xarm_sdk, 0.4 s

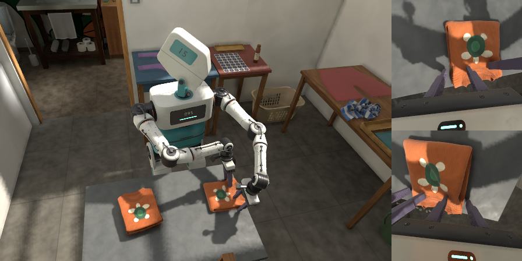R 412 154 828, 22 9 -97, -96 18 -20, 59. L 559 133 829, -22 -16 -96, -97 14 20, 61. Base. Camera 1152 -434 2069, -66 32 -68, 38 92 6
right.set_servo_cartesian([411.6, 153.7, 828.5, -168.4, 7.1, -99.0])
right.set_gripper_position(391)
left.set_servo_cartesian([559.1, 133.1, 829.4, 168.4, -10.9, -96.1])
left.set_gripper_position(403)
base.move(0.0, 0.0, 0.0)

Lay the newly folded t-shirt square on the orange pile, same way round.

right.set_servo_cartesian([412.2, 153.6, 822.9, -168.4, 7.1, -99.0])
left.set_servo_cartesian([559.1, 133.1, 823.9, 168.4, -10.9, -96.1])
base.move(0.0, 0.1, 0.0)
